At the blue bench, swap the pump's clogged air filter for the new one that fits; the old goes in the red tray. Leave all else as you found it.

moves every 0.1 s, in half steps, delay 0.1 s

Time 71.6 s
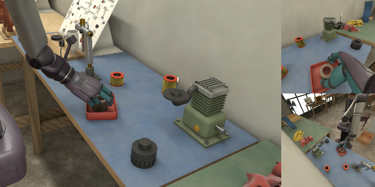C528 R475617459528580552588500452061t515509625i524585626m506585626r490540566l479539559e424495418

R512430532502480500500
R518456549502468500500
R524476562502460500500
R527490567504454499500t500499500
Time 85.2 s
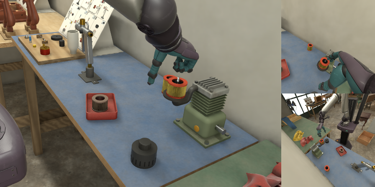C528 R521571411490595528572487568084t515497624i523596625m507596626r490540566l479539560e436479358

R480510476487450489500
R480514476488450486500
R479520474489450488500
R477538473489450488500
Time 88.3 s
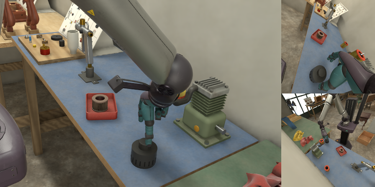C528 R512606400500600500490500599084t515497624i523596625m507596626r490540566l479539560e464491346

R495570497
R496558499
R498544499
R498526499
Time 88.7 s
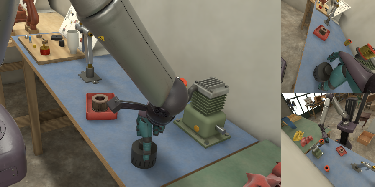C528 R511617399500600500490500599084t515497624i523596625m507596626r490540566l479539560e471497343

hold
hold
Rt500507500i500493500m500495500
Rt500513500i500487500m500489500
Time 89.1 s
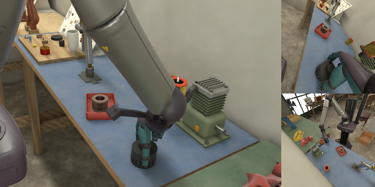C528 R511621399500600500490500599084t515497624i523596625m507596626r490540566l479539560e474499342

Rt500513500i500487500m500488500
Rt500511500i500490500m500488500
Rt500499500i501500500m500499500
Rt500511500i500495500m500496499r500501499l500500499
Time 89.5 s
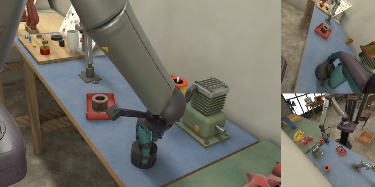C528 R511621399500600500490500599062t515507624i524584625m507585626r490540566l479539560e474499342

Rt501524498i499490500m500491498r500500497l501500497
Rt502533495i498485499m499486497
Rr500500497
Rt502532494i499483498m500484497r500500497l501501497
Rt501531494r500500497
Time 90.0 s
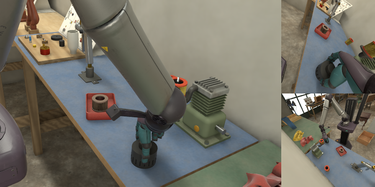C528 R511621399500600500490500599060t516510625i523584626m506585625r490540563l479539557e474499342

Rr500500497
Rr500500497l500500498
hold
Rt502530495i498484498r500501498l500500498
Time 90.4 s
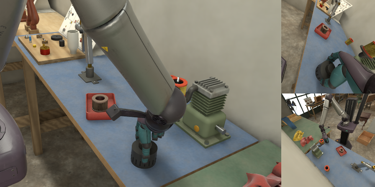C528 R511621399500600500490500599059t515510624i524583626m507585625r491540559l479540553e474499342

R498496500t502528495i498485498m499485497l500501498
R498476500r499501499
R498452500500498500500t502527495m500486497r499501499
R500424498500490500500t502527496i499486499l500501499
R498404499500480500500m500487498r500501499
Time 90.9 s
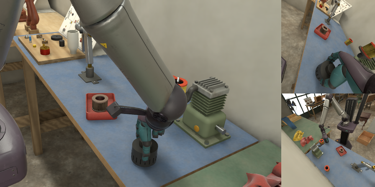C528 R511618399500600500490500599060t515509624i524583625m506585625r490541557l479541551e472498343

R498386499500468500500
R498372500500462500500
R498364500500458500500t501526496i498487499r500502499
R500360500499456502500
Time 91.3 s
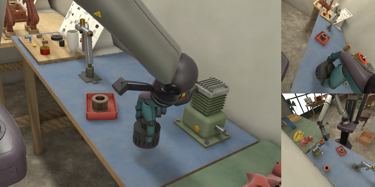C528 R511602399500600500476500597060t516509624i524583625m506585625r490542556l478541551e463491346

R500360498499454502500
R500360502499454502500t502527496i499486499
R510372514500452500500
R520388530500452500500
